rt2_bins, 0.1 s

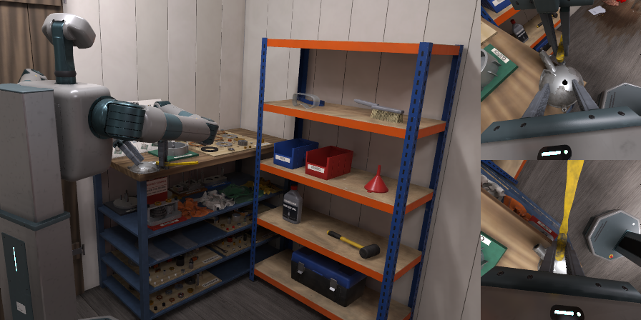R 607 77 904, -1 0 -100, -97 -26 0, 21. L 563 187 906, 33 -57 -75, -88 -48 -2, 58. Base. Camera -822 -1152 1470, 84 47 -28, 50 -86 4

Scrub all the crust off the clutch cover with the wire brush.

0 122 126 128 128 128 128 254 128 128 128 128 128 128 140 128 128 128
